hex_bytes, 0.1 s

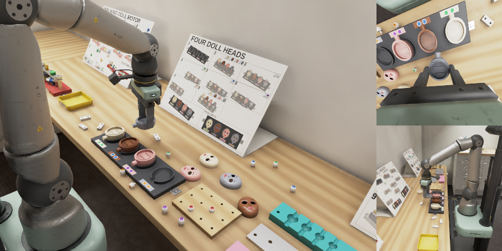R -105 469 804, 0 100 0, -48 0 87, 50. Base. Camera 558, 3 52 86, 100 -5 0

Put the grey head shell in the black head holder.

8436AA8007F57FE773A23800800800
